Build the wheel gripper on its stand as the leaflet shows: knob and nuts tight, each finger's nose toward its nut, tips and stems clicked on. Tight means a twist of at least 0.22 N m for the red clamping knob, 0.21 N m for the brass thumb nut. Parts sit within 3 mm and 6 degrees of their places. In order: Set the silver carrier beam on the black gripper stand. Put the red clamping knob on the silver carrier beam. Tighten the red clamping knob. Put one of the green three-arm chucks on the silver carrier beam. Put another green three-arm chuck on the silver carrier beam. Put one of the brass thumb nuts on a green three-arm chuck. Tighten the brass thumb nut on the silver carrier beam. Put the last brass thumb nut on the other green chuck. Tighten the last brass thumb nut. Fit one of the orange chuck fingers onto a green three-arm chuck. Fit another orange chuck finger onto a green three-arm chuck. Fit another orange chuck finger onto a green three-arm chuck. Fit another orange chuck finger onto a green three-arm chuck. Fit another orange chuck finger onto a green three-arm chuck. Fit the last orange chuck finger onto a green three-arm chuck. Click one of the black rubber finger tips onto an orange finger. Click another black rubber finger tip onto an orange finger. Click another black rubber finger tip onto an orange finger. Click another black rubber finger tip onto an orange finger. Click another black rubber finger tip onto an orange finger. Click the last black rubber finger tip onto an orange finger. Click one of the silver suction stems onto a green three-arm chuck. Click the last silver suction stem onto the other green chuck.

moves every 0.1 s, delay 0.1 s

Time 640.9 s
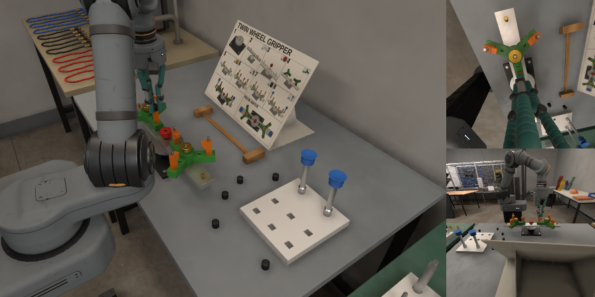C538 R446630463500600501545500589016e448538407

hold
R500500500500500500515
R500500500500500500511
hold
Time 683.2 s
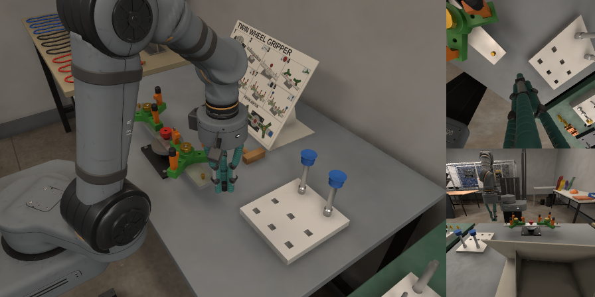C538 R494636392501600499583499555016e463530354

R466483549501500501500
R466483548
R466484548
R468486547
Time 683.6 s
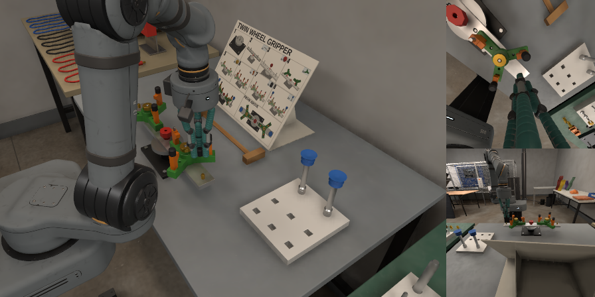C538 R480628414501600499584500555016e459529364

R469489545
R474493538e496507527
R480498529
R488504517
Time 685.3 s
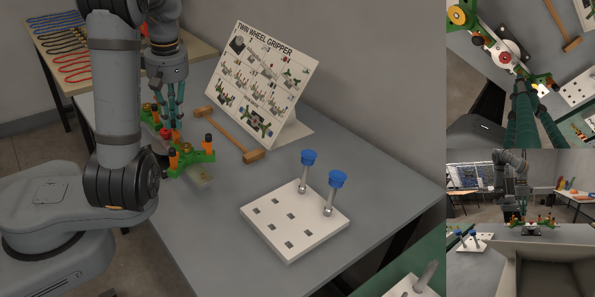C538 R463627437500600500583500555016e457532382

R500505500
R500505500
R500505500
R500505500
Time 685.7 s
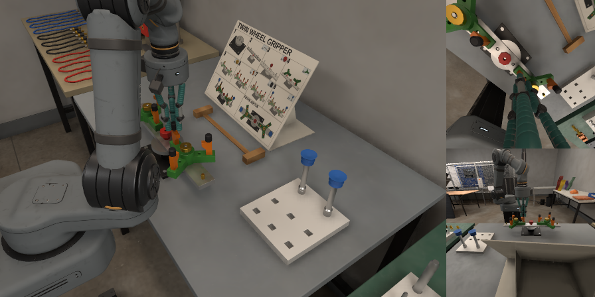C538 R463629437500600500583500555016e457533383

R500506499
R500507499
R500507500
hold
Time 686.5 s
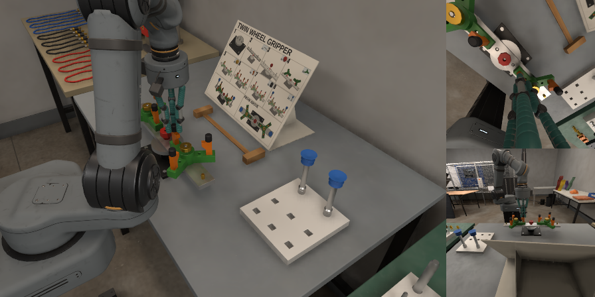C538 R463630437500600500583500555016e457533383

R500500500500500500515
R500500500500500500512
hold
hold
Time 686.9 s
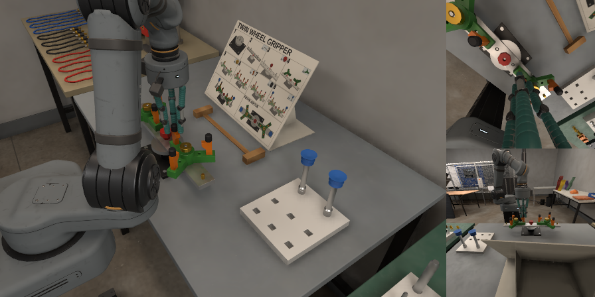C538 R463630437500600500583500555028e457533383

R500497500
R500492500
R502487500
R505483498
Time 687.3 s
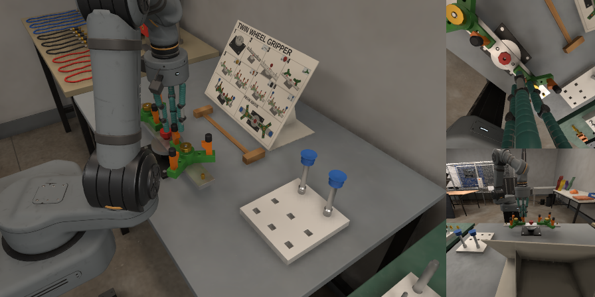C538 R463628437500600500583500555029e457533383

R513482495
R527485491
R541489487500500500529
R552493483
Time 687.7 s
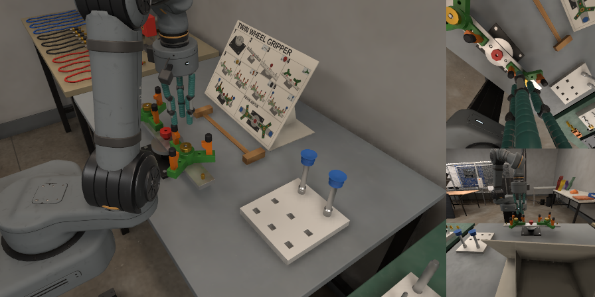C538 R472620434500600500583500555029e458532379

R557496480
R559498480499500499500
R560499481
R560500481
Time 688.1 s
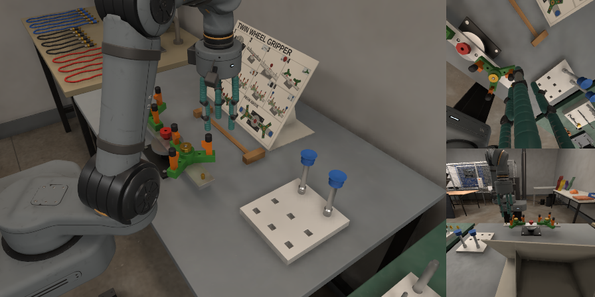C538 R496619426499600500583501555056e466533376

R560501480
R560502479
R559503480
R558504481
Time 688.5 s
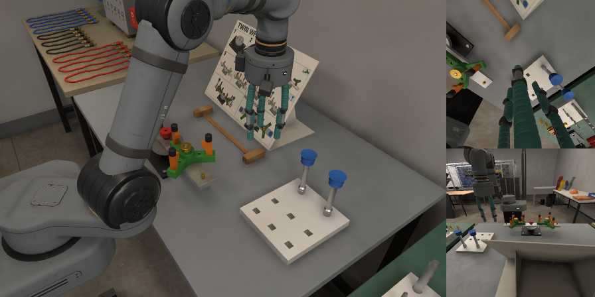C538 R523619417499600500583501555058e479538377

R554505483
R545508486
R533510489
R519510495
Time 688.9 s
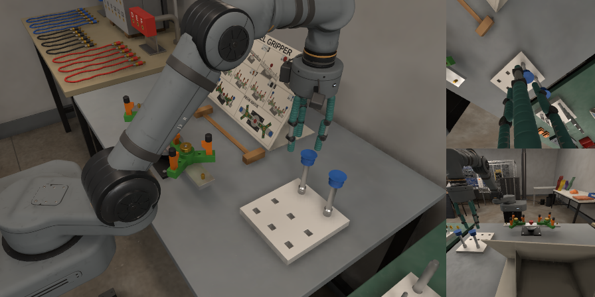C538 R544622410498600500583501555058e494546378

R508508499
hold
hold
hold
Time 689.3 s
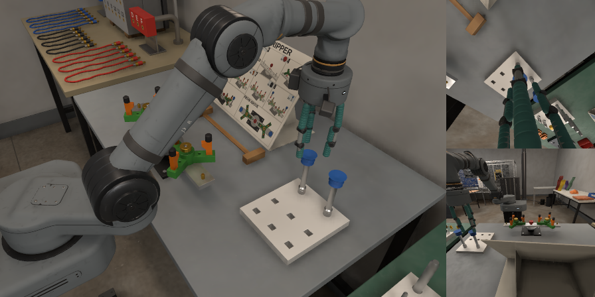C538 R548625409499600500583500555058e498549378

hold
hold
R500504500
R499508500
R499513500500501500500
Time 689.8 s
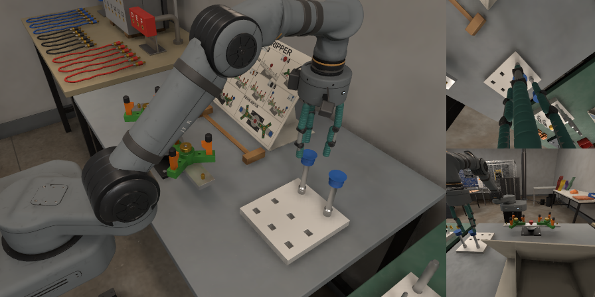C538 R548625409500600500583500555058e497549378

R499516499
R500513499
R500508500500500499467
hold
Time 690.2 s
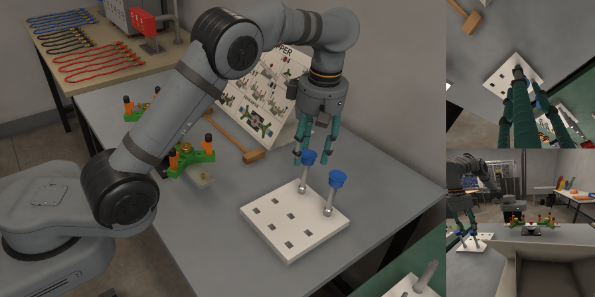C538 R547631408500600500584500555058e498550378

R500501500500500500500
R500500500
hold
hold
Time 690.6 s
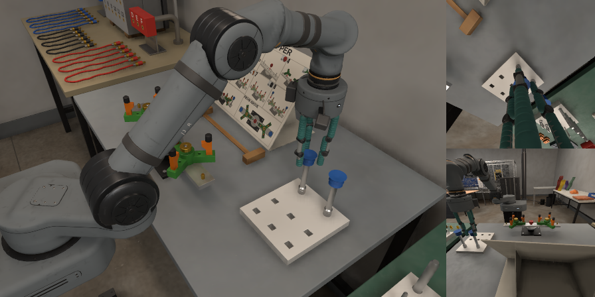C538 R547632409500600500584500554039e498550378

hold
hold
R500499500
R500494500
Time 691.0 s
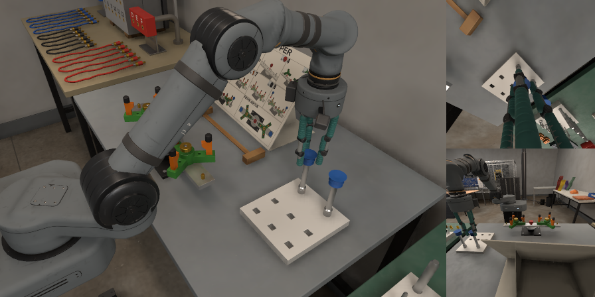C538 R547632409500600500584500555038e498550378

R500487500
R498477501
R495469503
R485461510
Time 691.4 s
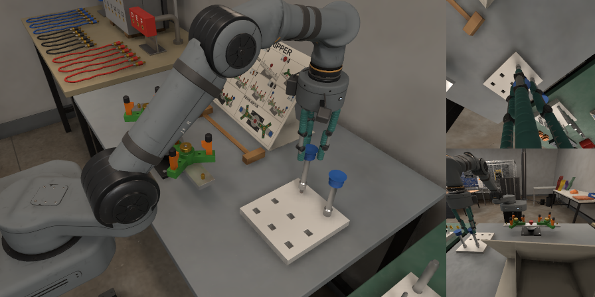C538 R547627409500600500584500555037e497548378

R473459519
R461464527e477487510
R453473532
R450480534
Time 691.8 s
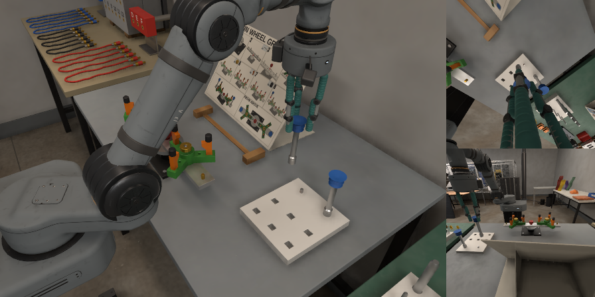C538 R536610416501600500584499554037e489543381

R448486536
R448490537500500501500
R448492536
R448493536
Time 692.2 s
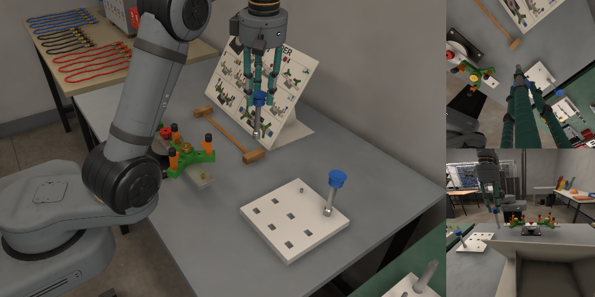C538 R514603432501600500584499554037e477538387

R447493536
R447493536
R448493536
R448493536
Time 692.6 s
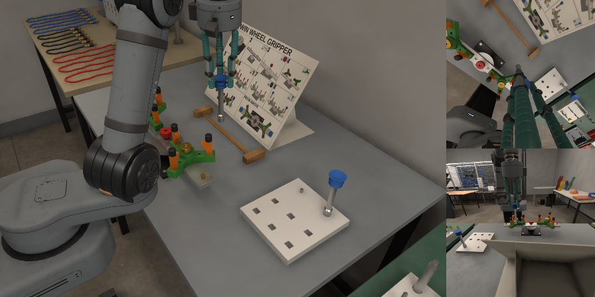C538 R491600448501600500584500554037e466536395

R448493536
R449493537
R449493536
R448495536
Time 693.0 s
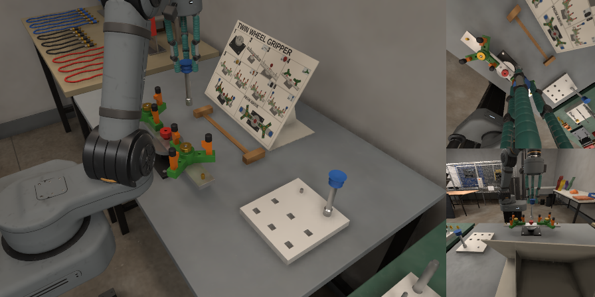C538 R469596464501600499584500554037e456537408

R448496536e473513537
R448500537e470516538
R449506536e468517537
R452517534
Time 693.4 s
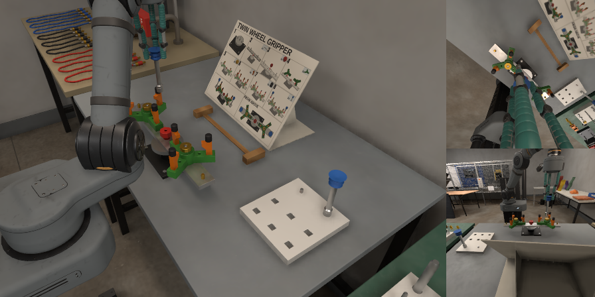C538 R446595479501600499584500554037e443542425

R458527530
R472533520
R485534512
R495526505502500502500
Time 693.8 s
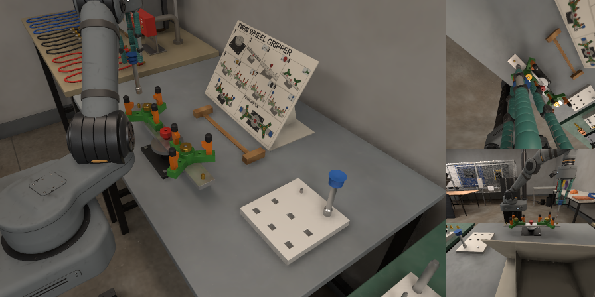C538 R428606492502600498584500554037e433550437

R499516501
R501508499
hold
hold
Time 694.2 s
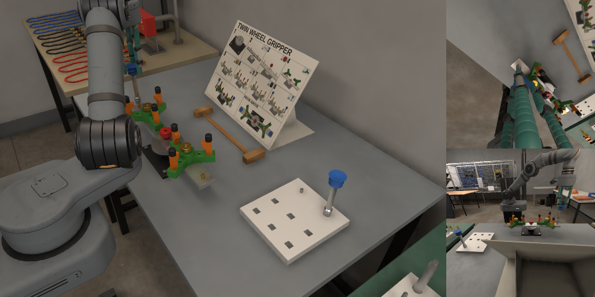C538 R426614493500600500584500554037e434553436

hold
hold
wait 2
R500500501500500499500
R500500501499500499500
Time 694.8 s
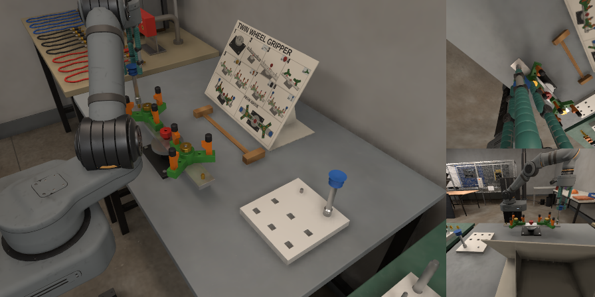C538 R427614493500600500584500554037e434553436

R499502500499500499500
R499505500
R500506500
R501505500
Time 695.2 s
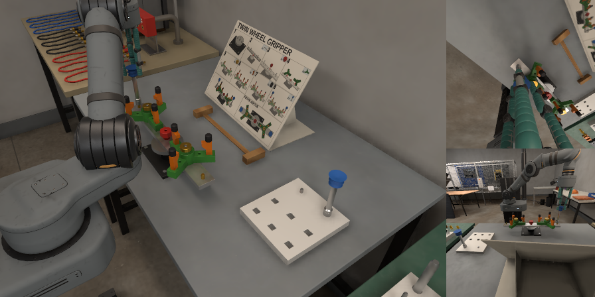C538 R426616493501600499584499554037e433554437

R500505500
R500505500
R500505500
R501504499
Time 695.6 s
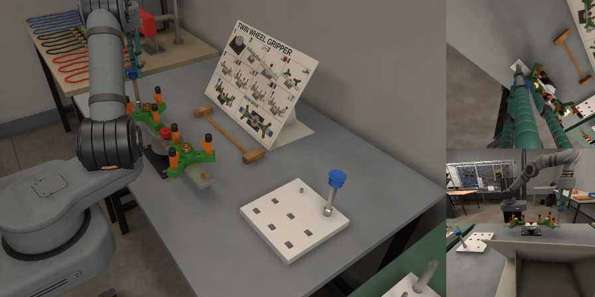C538 R426618493501600499584499554037e434555437

R501504500
R500504500
hold
hold
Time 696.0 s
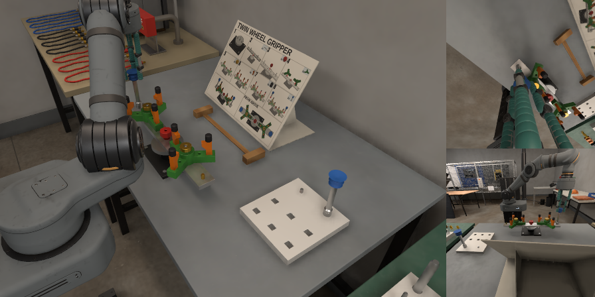C538 R426619493501600500584499554037e434555436

R501501500
R501499500
hold
R501498500
hold
hold
hold
R500500500500500500500
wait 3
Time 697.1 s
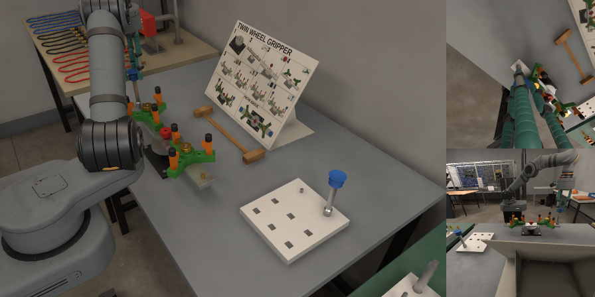C538 R426619493501600500584499554037e434555436

R500500500500500500514
hold
hold
hold
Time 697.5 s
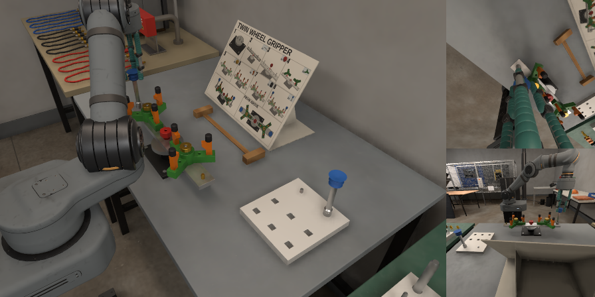C538 R426619493501600500584499554044e434555436

hold
hold
R500498500
R501492500
R502486500
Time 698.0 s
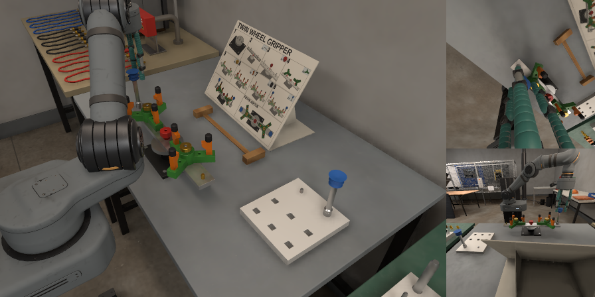C538 R426618493501600500584500554052e434555436

R502481498
R508481494
R519485485
R532491475499500499506
